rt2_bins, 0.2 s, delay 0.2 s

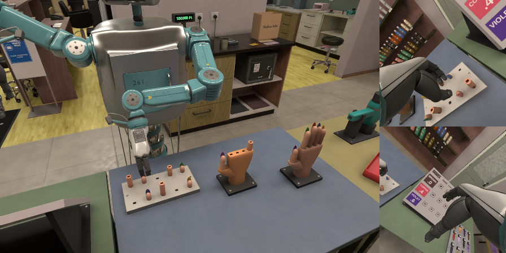R 375 -426 1157, 0 0 -100, 100 0 0, 96, tips 15 -12 123, 21 106 124, 4 106 125. L 470 -114 898, -1 0 -100, -100 0 1, 28, tips 15 -25 124, 21 -68 125, 4 -68 126. Base. Camera 1043 -162 1431, -78 30 -56, 36 93 -1

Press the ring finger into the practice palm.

0 128 128 128 128 128 128 0 128 128 128 128 128 128 128 128 128 126 119 112 128 128 128 179 128 128 128 128 128 128 128 128 128 128 128 128
